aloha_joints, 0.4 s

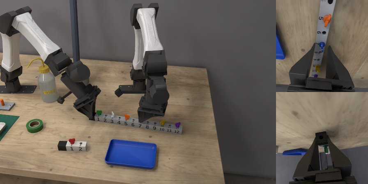R joints 58 21 109 13 80 -14, 278 94 20, 15 59 -79, -97 24 0, 25. L joints -9 5 118 57 90 65, 326 300 43, 1 0 -100, -96 28 -1, 32. Camera 1117 256 710, -82 3 -57, 3 100 1
[-0.152, 0.079, 2.058, 0.999, 1.569, 1.133, 0.43, 1.021, 0.361, 1.908, 0.234, 1.388, -0.245, 0.33]

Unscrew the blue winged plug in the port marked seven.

[-0.056, 0.167, 1.956, 1.004, 1.569, 0.340, 0.43, 1.020, 0.361, 1.908, 0.234, 1.388, -0.245, 0.19]
